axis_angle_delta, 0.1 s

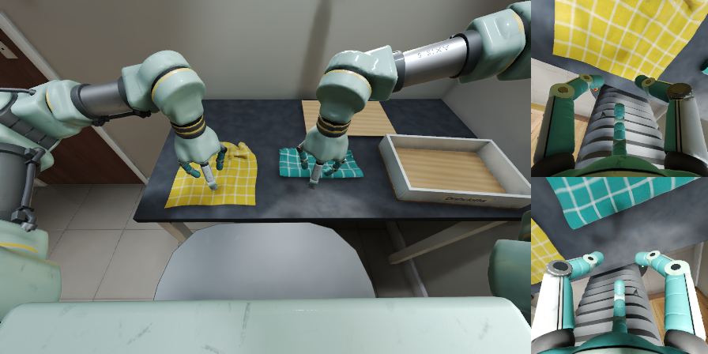R 396 -134 879, 0 0 -100, -78 -63 0, 52, tips 0 -34 147, 29 17 146, -29 17 147. L 393 141 880, 0 0 -100, 80 -60 0, 52, tips 0 34 147, 30 -17 147, -29 -17 147. Base. Camera 99 -1 1279, 58 -1 -81, -1 -100 0

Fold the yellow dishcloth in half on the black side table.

right position: 0.0 0.1 0.0; gripper: 5.2; thumb: 0.0 0.0 0.0; index: 0.0 0.0 0.0; middle: 0.0 0.0 0.0
left position: 0.0 0.1 0.0; gripper: 5.2; thumb: 0.0 0.0 0.0; index: 0.0 -0.1 0.0; middle: -0.1 0.0 0.0
base: 0.0 5.7 0.1
